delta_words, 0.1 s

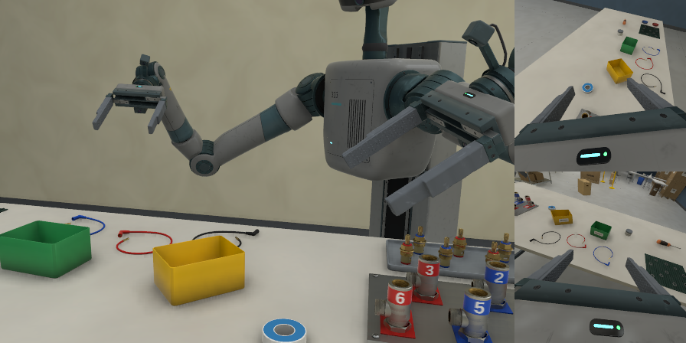R -335 115 1115, -7 49 -87, -100 -6 5, 128. L 150 121 556, -82 57 -4, -19 -21 96, 128. Camera 318, 0 20 98, 100 -1 0

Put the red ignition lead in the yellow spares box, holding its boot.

R right 0 close 6 L right 0
